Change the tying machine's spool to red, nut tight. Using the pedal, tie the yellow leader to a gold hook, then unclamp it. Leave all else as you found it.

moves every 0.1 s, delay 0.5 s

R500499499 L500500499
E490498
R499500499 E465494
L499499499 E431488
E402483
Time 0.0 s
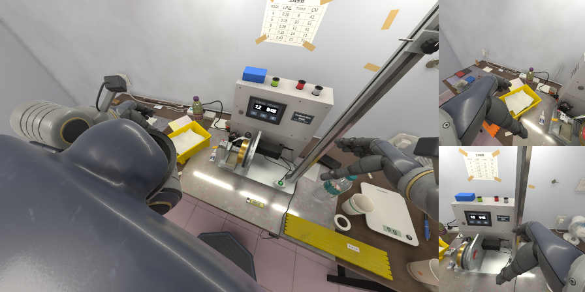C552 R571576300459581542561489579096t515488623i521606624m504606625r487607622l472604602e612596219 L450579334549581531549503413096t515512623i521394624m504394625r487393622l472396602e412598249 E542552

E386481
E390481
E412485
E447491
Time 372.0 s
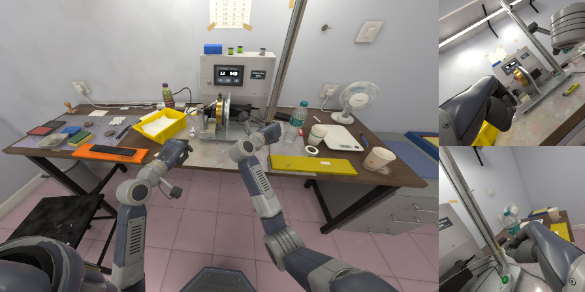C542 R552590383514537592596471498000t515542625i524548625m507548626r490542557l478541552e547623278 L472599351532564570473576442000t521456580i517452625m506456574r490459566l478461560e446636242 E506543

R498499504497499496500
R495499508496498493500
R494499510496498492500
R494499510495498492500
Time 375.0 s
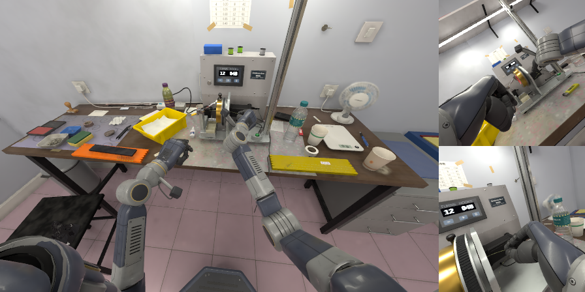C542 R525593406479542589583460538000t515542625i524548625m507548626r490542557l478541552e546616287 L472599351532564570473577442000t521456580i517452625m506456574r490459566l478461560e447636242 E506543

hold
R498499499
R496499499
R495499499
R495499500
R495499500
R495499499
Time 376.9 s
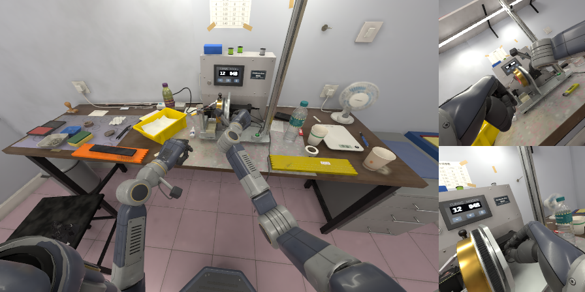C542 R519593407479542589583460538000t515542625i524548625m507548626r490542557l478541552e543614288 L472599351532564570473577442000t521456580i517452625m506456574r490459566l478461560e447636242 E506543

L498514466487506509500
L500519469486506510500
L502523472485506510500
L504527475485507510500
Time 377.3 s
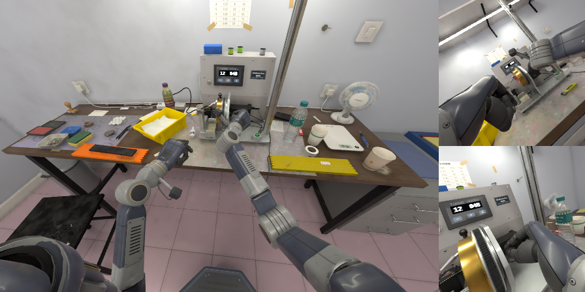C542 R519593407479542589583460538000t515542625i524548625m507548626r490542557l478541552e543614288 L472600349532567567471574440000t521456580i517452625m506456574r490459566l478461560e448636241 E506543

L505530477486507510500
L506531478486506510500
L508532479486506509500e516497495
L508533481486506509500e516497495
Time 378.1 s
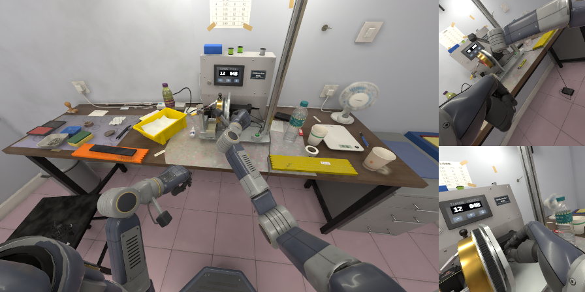C542 R519593407479542589583460538000t515542625i524548625m507548626r490542557l478541552e543614288 L472620324518594529443534425000t521456580i517452625m506456574r490459566l478461560e458635239 E506543

Le499501500
L500500499
hold
Li500499500
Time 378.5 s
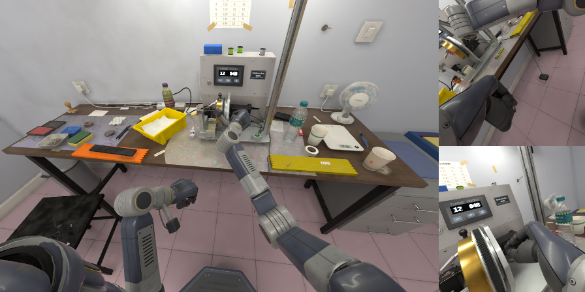C542 R519593407479542589583460538000t515542625i524548625m507548626r490542557l478541552e543614288 L475634315507599508433511426000t521456580i517452625m506456574r490459566l478461560e465634236 E506543

Lt507495503i498484504m499500505r500501501
Lt520479508i499452502m498492530r500503515l500501506
Lt529465506i502425487m497449550r497477546l497494527
Lt528457497i507425470m498405530r494425547l488458543
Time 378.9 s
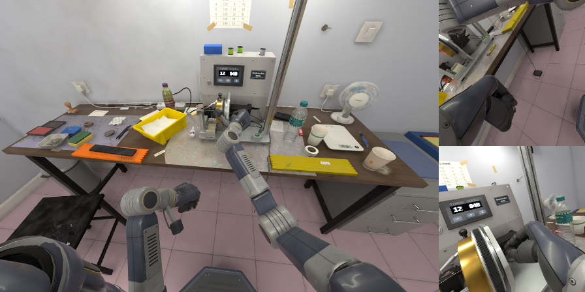C542 R519593407479542589583460538000t515542625i524548625m507548626r490542557l478541552e543614288 L476637313504600504432505427000t521456580i517452625m506456574r490459566l478461560e466634236 E506543

Lt515459484i509450470m500407497r493396511l478426524
Lt502472483i509478480l485428499
Lt497488489i505497497m501482487r500476487l497462487
Lt499500500i503503503m500500501r500499499l502487489
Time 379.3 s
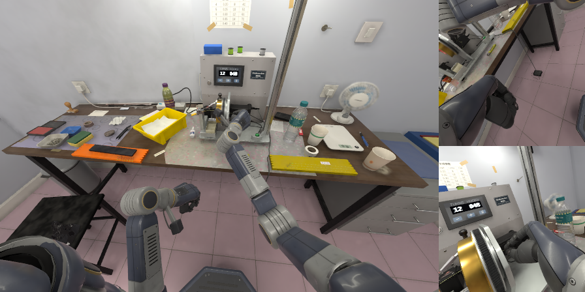C542 R519593407479542589583460538000t515542625i524548625m507548626r490542557l478541552e543614288 L475637313504600504432505427000t529449585i515433629m506456585r490461571l478462561e466634236 E506543

Lt499510511i502511511m500543520r501529516l502503502
Lt492516517i502518515m501594503r504577507l507541513
Lt482520517i502524516m501598456r507596467l516576493
Lt479514511i501515510m501558439r506566442l516569461
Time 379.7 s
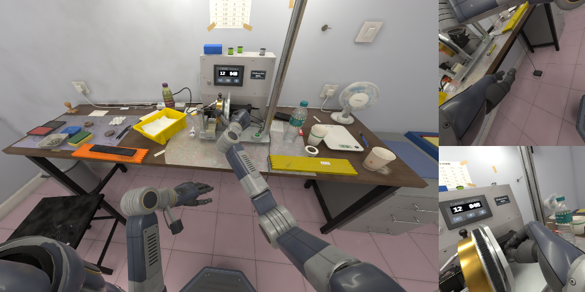C542 R519593407479542589583460538000t515542625i524548625m507548626r490542557l478541552e543614288 L476637313504600504432505427027t559399576i525358599m504355610r483363606l458393599e466634236 E506543

Lt485507504i500511505m500514457r503521450l517532454
Lt493504500i500506502l505505472
Lt498502500i500506502m500499496r500499494l499500491
Lt500503500r500499498l500499496
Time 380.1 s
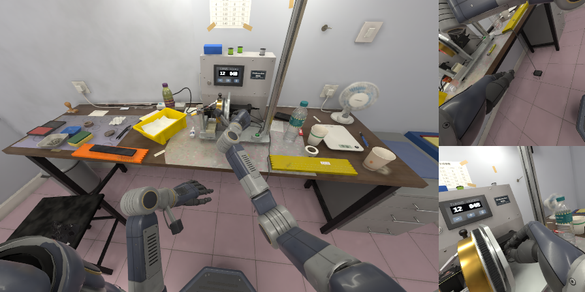C542 R519593407479542589583460538000t515542625i524548625m507548626r490542557l478541552e543614288 L475637313504600504432505427005t554405585i528369610m505402627r484398621l462395599e466634236 E506543

hold
L500502499e498502501
L500504499e498504501
R500498499 L501505499e499506501
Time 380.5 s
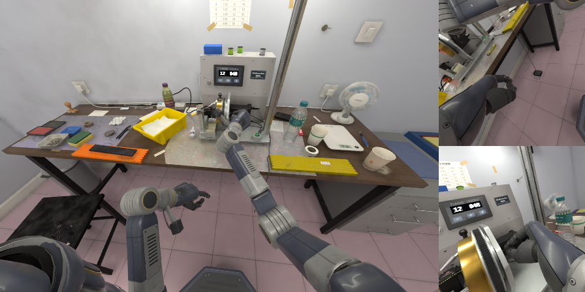C542 R519593407479542589583460538000t515542625i524548625m507548626r490542557l478541552e543614288 L475637313504600504432505427000t533419594i529388621m505460566r491463561l478463558e466634236 E506543

L501506499e499507501
Re501505504 L500507499e498508501
Re501505504 L500509499e498510501
Re500507504 L500510499e499511501
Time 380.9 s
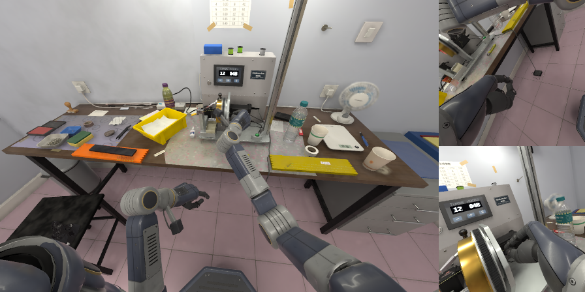C542 R519593407479542589583460538000t515542625i524548625m507548626r490542557l478541552e543614289 L475637313504600504432505427000t533422594i529390622m505459564r491462559l478462554e466634236 E506543

Re499508504 L500511499e499512501
Re498508504 L500513499e498513500
Re498509505 L500514499e498515500
R500498499e498509505 L500515499e499516501
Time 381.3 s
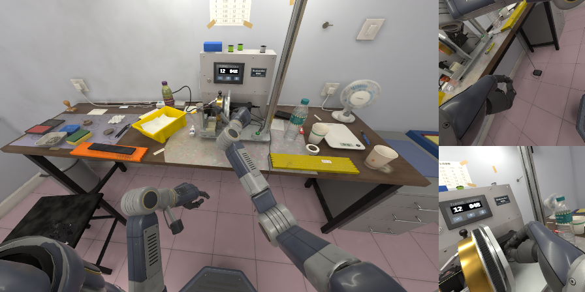C542 R519590407479542589583460538000t515542625i524548625m507548626r490542557l478541552e543613290 L476637313504600504432505427000t533422594i529391622m505459564r491462559l478462554e466634236 E506543

Re498510506 L500516499e499517501
Re497510506 L500517499e498519501
Re497511506 L500518499e498520501
Re497511507 L500519499e498520500
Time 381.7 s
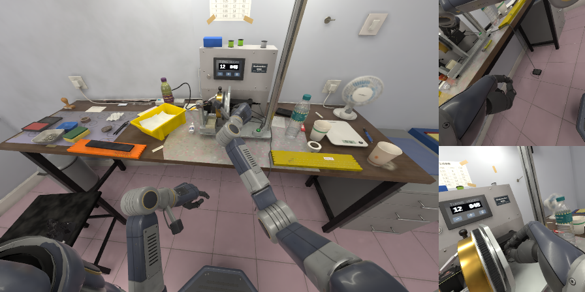C542 R519584407479542589583460538000t515542625i524548625m507548626r490542557l478541552e542611291 L476638313504600504432505427000t533422594i529391622m505459564r491462559l478462554e466634236 E506543

Re497510507 L501520499e499520500
Re497510507 L501520499e500520500
Re497510507 L500521499e501520500
Re497509507 L500522499e502520499
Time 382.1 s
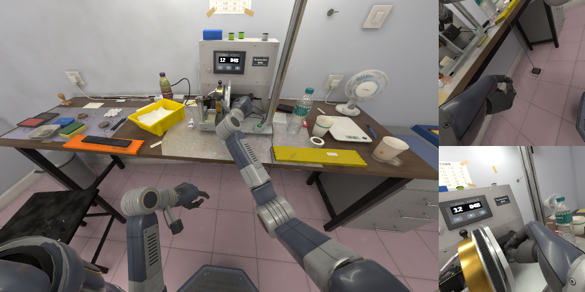C542 R519577407479542589583460538000t515542625i524548625m507548626r490542557l478541552e541608294 L475637313504600504432505427000t533422594i529391622m505459564r491462559l478462554e466634236 E506543

Re497509507 L500522499e502520499
Re497509507 L500522499e502520499
Re497508507 L500522499e502520499
Re497508507 L500522499e502520499
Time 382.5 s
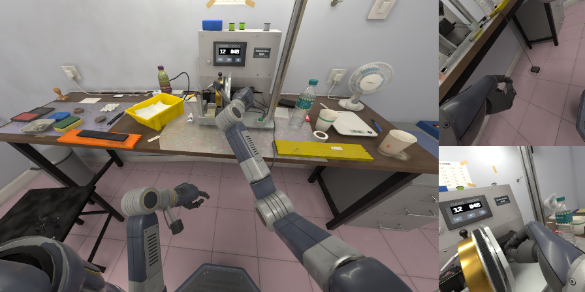C542 R519568407479542588583460538000t515542625i524548625m507548626r490542557l478541552e540604296 L476638313504600504432505427000t533422594i529391622m505459564r491462559l478462554e466634236 E506543

Re497508506 L500522499e501520500
Re497507506 L500521499e499521500
Re497507506 L500520499e498521501
Re497506506 L500519499e498521501
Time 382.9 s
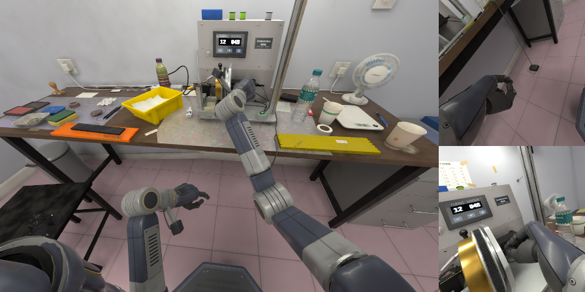C542 R519559407479542589583460538000t515542625i524548625m507548626r490542557l478541552e539599299 L476638313504600504432505427000t533422594i529391622m505459564r491462559l478462554e468633235 E506543

Re497506505 L500519500e498521501
Re497506505 L500519500e499520501
Re497505505 L500520499e500520500
Re497505505 L501520499e500520500
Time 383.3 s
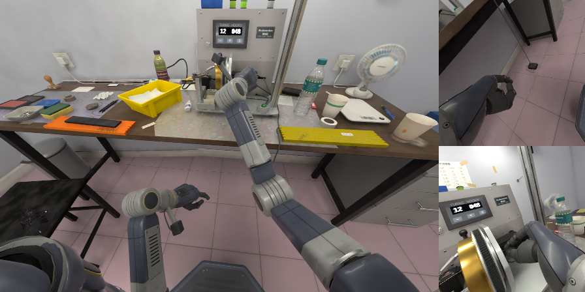C542 R519550407479542588583460538000t515542625i524548625m507548626r490542557l478541552e537594302 L476639313504600504432505427000t533422594i529391622m505459564r491462559l478462554e468633234 E506543

Re498505504 L501520499e499520501
Re498505504 L500519499e498521501
Re498504504 L500518499e496522502
Re497504503 L500517500e494523503
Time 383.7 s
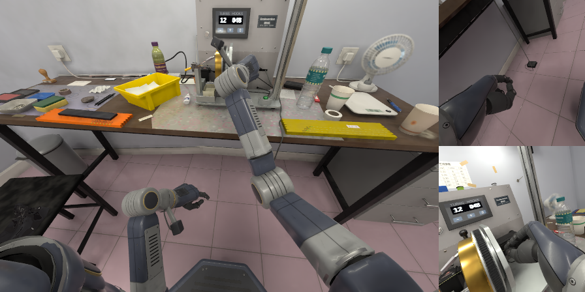C542 R519541407479542589583460538000t515542625i524548625m507548626r490542557l478541552e536587305 L475639313504600504432505427000t533422594i529391622m505459564r491462559l478462554e468633235 E506543

Re497504503 L500516500e492523504
Re498503503 L500514499e494520503
Re499503502 L500513499e497516501
R500500499e499502501 L500513499e499513500
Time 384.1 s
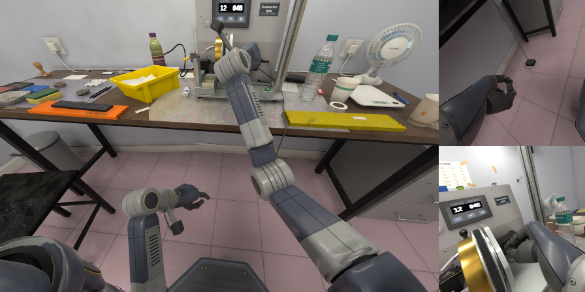C542 R519532407479542588583460538000t515542625i524548625m507548626r490542557l478541552e535581307 L476639313504600504432505427000t533422594i529391622m505459564r491462559l478462554e468633235 E506543

Re499502501 L500512499e500512500
Re499502501 L501510499e500510501
R501499499e499501501 L500509500e500509500
L500507500e499507500
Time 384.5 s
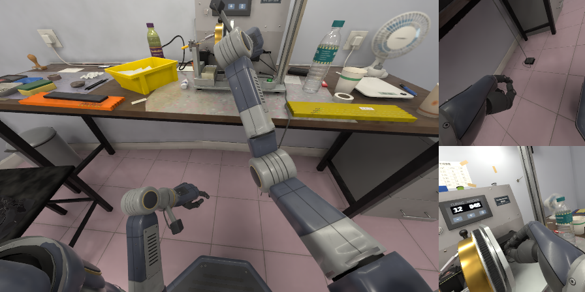C542 R519523407479542588583460538000t515542625i524548625m507548626r490542557l478541552e533573308 L476637313504600504432505427000t533422594i529391622m505459564r491462559l478462554e466634236 E506543

L500506499e499506500
R500500499 L500505499e500505500
Le500503500
L501501500
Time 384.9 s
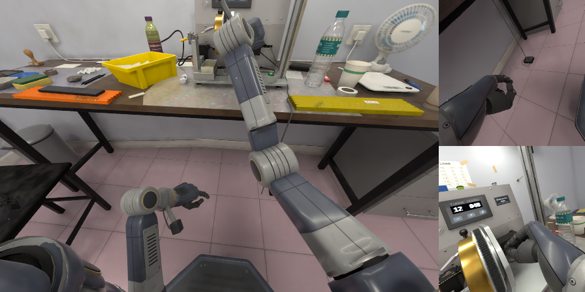C542 R519518407479542588583460538000t515542625i524548625m507548626r490542557l478541552e533568308 L476637313504600504432505427000t533422594i529391622m505459564r491462559l478462554e466634236 E506543

hold
hold
L500500499
Le495502500
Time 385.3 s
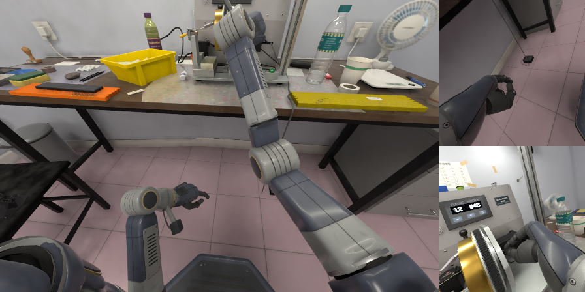C542 R519515407479542588583460538000t515542625i524548625m507548626r490542557l478541552e532566308 L475637313504600504432505427000t533422594i529391622m505459564r491462559l478462554e466634236 E506543

Le487503500
Le484503500
Le486502500
hold
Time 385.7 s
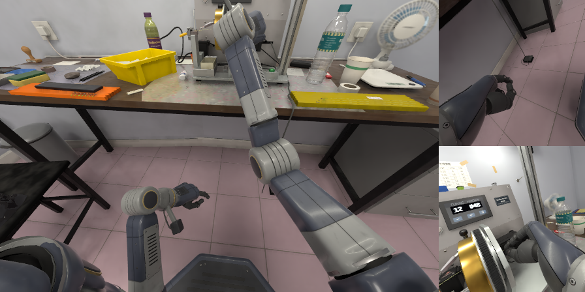C542 R519515407479542589583460538000t515542625i524548625m507548626r490542557l478541552e532566308 L476638313504600504432505427000t533422594i529391622m505459564r491462559l478462554e466634236 E506543

Le490501500
hold
L510506498499496500500e504498488
L522516495498489501500e519492472
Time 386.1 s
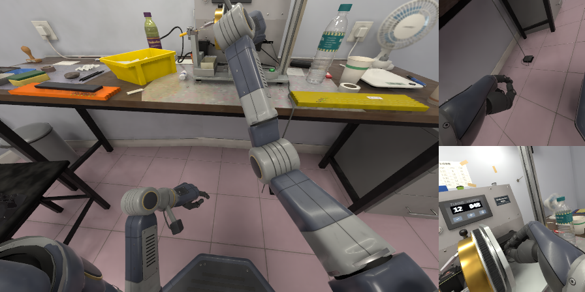C542 R519514407479542589583460538000t515542625i524548625m507548626r490542557l478541552e532566308 L476637313504600504432505427000t533422594i529391622m505459564r491462559l478462554e462634235 E506543

L531523491498485502500e526486460
L536525490498482502500e519485460
L537526491498481502500e504489470
L537526491498482501500e495493481
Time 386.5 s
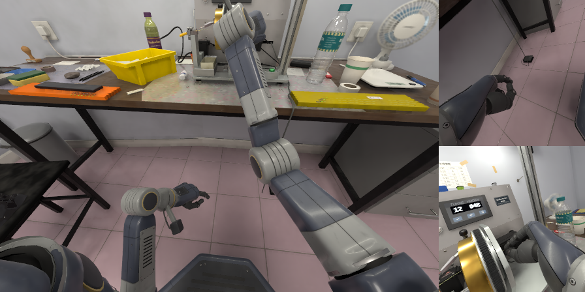C542 R519514407479542589583460538000t515542625i524548625m507548626r490542557l478541552e532566308 L476637313504600504432505427000t533422594i529391622m505459564r491462559l478462554e458635235 E506543

L537526490498482501500e492498492
L537526490498482502500e500498497
L533522492498484501500e504500503
L526518494499486500500e503502507
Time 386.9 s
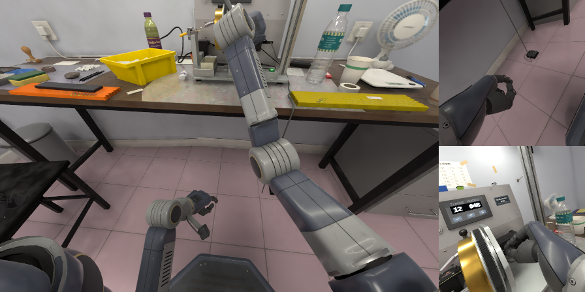C542 R519514407479542589583460538000t515542625i524548625m507548626r490542557l478541552e532566309 L488647310501600500449501414000t533422594i529391622m505459564r491462559l478462554e466630221 E506543

L516511497499491500500e501503507
L506504499e500502504
hold
hold
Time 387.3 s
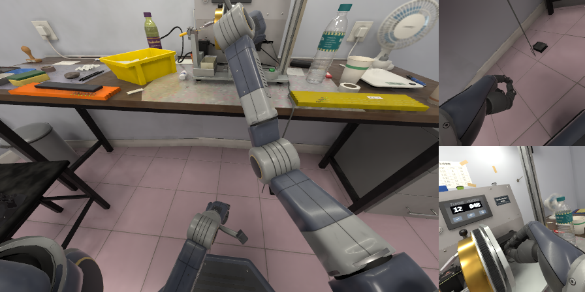C542 R519514407479542589583460538000t515542625i524548625m507548626r490542557l478541552e532566309 L504658306499600497474496404000t533422594i529391622m505459564r491462559l478462554e465628216 E506543

hold
hold
hold
L499500500
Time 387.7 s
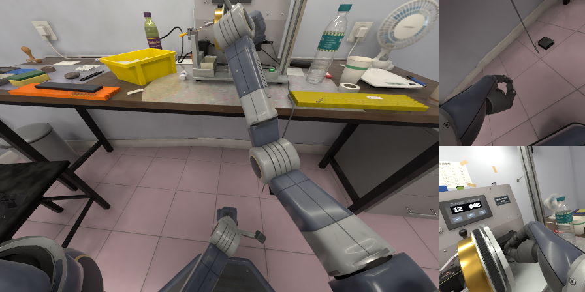C542 R519515407479542589583460538000t515542625i524548625m507548626r490542557l478541552e532566309 L512664305499600495487495401000t533422594i529391622m505459564r491462559l478462554e466629218 E506543

hold
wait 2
R500498499 L500502500
Re500500500 L500506500e500506501
Re499501500 L500510499e501512501
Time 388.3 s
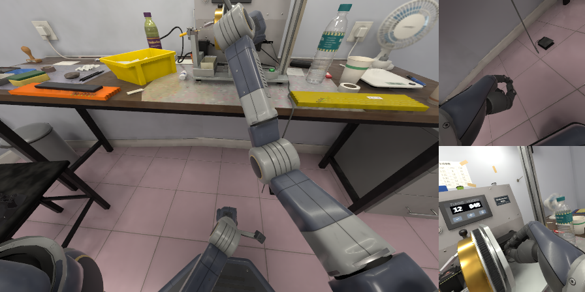C542 R519515407479542589583460538000t515542625i524548625m507548626r490542557l478541552e532566309 L511664305500600495487495401000t533422594i529391622m505459564r491462559l478462554e465629218 E506543

Re499501500 L500513499e501515500
Re499500500 L500513500e501515500
R500499499e499501500 L500511500e500512501
R500500499 L500507499e500508501
hold
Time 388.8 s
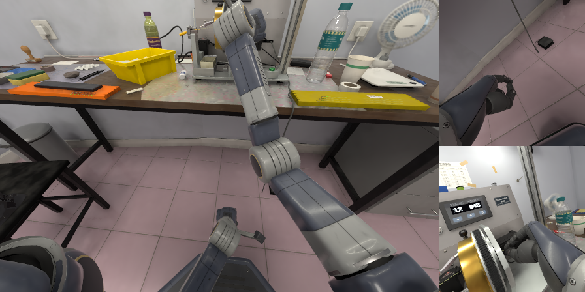C542 R519513407479542588583460538000t515542625i524548625m507548626r490542557l478541552e532564309 L512664305500600495487495401000t533422594i529391622m505459564r491462559l478462554e465628218 E506543

hold
hold
L500500500
hold
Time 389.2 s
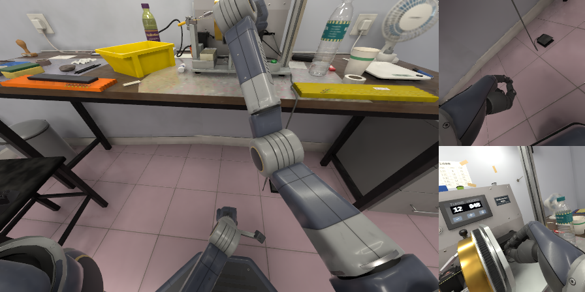C542 R519507407479542588583460538000t515542625i524548625m507548626r490542557l478541552e532558308 L512664305500600495487495401000t533422594i529391622m505459564r491462559l478462554e465629218 E506543

hold
R499499498
R497499497 B502499499
R495500497 B503498498
R494500497500499500500 B504498497
R493499495 B505497496
R491499494500499500500 B506497496
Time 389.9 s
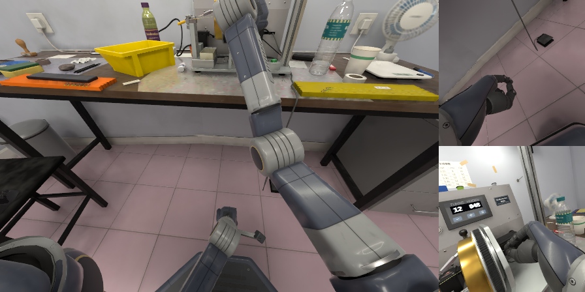C542 R519507407479542589583460538000t515542625i524548625m507548626r490542557l478541552e532558308 L512664305500600495487495401000t533422594i529391622m505459564r491462559l478462554e465629218 E506543

R490500494500499500500 B506496495
R487499493 B507495494
R487499492500499500500 B508495494
R486500492500498500500 B509495494
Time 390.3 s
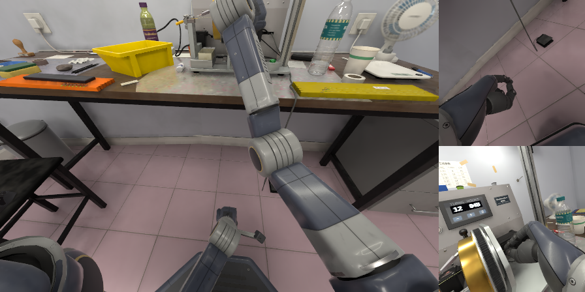C542 R517507406479542588583460539000t515542625i524548625m507548626r490542557l478541552e531558308 L511664305500600495487495401000t533422594i529391622m505459564r491462559l478462554e465629218 E506543

R484500491 B509494493
R483499490500498500500 B510494492
R483498488 B511494491
R481500488500498500500 B512493491
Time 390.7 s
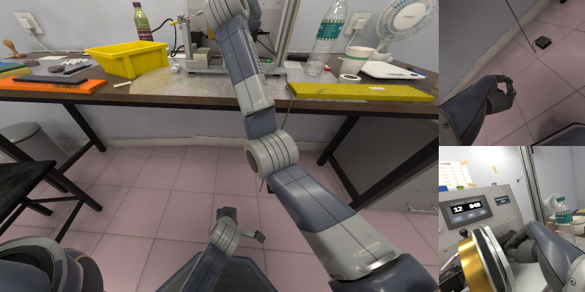C542 R512506403478542588583460540000t515542625i524548625m507548626r490542557l478541552e528559307 L512664305500600495487495401000t533422594i529391622m505459564r491462559l478462554e465629219 E506543

R481500488500498500500 B512492491
R480499488500498500500e495500497 B513492491
R480498487500498500500e495499497 B513492490
R479499486500498500500 B513492490
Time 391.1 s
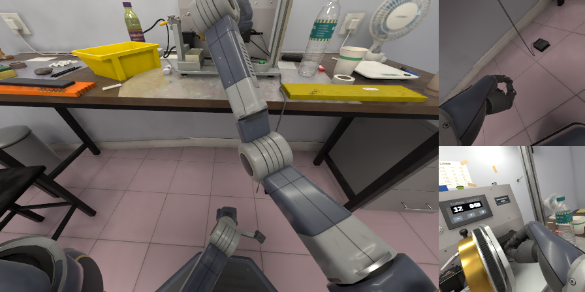C542 R505507400475542588581460542000t515542625i524548625m507548626r490542557l478541552e525560306 L512664305500600495487495401000t533422594i529391622m505459564r491462559l478462554e465629219 E506543

R478499485500498500500 B514492490
R478499485500498500500 B514492489
R479500486500498500500 B514491489
R478499485500497500500 B514491489
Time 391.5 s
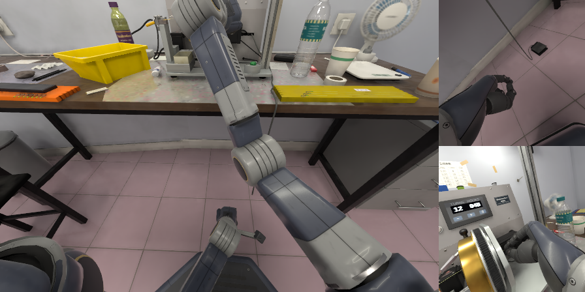C542 R497507395473542587580460544000t515542625i524548625m507548626r490542557l478541552e521560304 L512664305500600495487495401000t533422594i529391622m505459564r491462559l478462554e465629219 E506543

R478499485 B514491489
R478499484500498500500 B514492489
R479499484500497500500 B515492489
R479500484 B515491489
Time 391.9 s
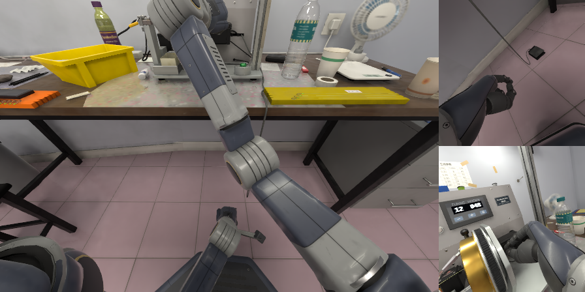C542 R487507389471542586579460547000t515542625i524548625m507548626r490542557l478541552e517560302 L512664305500600495487495401000t533422594i529391622m505459564r491462559l478462554e466629218 E506543

R480500485500498500500 B514491490
R480498484501498500500 B513492490
R481499484500498500500e494497495 B513492490
R481500485500498500500 B513492490
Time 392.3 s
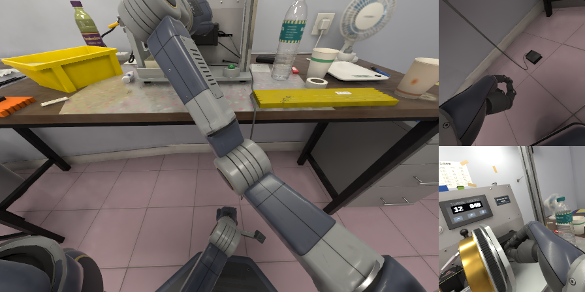C542 R477506382468542585577460549000t515542625i524548625m507548626r490542557l478541552e512559299 L512664305500600495487495401000t533422594i529391622m505459564r491462559l478462554e466629218 E506543

R483499486500498500500 B513493490
R482499485500498500500 B512493491
R484499486500498500500 B511493492
R485499487500498500500 B511493492
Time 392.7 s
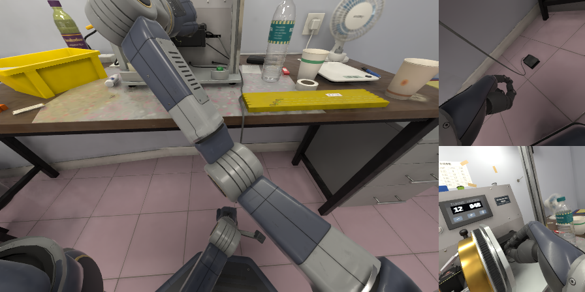C542 R468506375465541584575460552000t515542625i524548625m507548626r490542557l478541552e507559295 L512664305500600495487495401000t533422594i529391622m505459564r491462559l478462554e465629218 E506543

R486499488 B510494492
R487500488500499500500 B509494493
R488499488500498500500 B509495493
R490499490 B508495494
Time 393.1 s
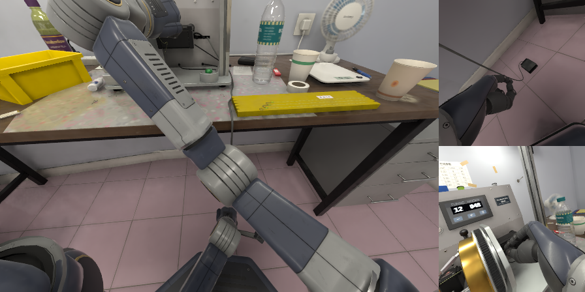C542 R459507368462542583574460554000t515542625i524548625m507548626r490542557l478541552e504558292 L512664305500600495487495401000t533422594i529391622m505459564r491462559l478462554e466629219 E506543

R491500492500499500500 B507496495
R492499491 B506497496
R493499493500499500500 B505497496
R494500494 B504497496
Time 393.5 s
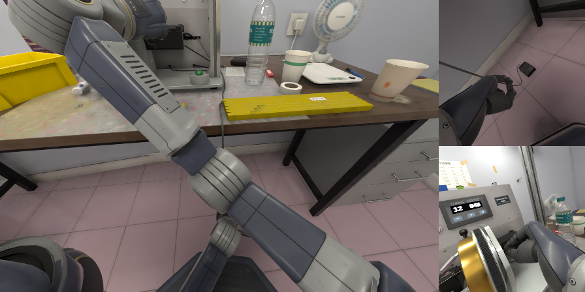C542 R453507364461542582573460556000t515542625i524548625m507548626r490542557l478541552e501557289 L512664305500600495487495401000t533422594i529391622m505459564r491462559l478462554e466629218 E506543

R496499495 B504498497
R497499496 B503499498
hold
hold
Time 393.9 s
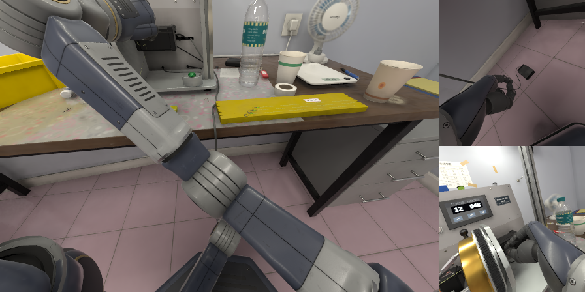C542 R449507360459542581572460557000t515542625i524548625m507548626r490542557l478541552e499556287 L512664305500600495487495401000t533422594i529391622m505459564r491462559l478462554e466629219 E506543

hold
hold
hold
Le488506511
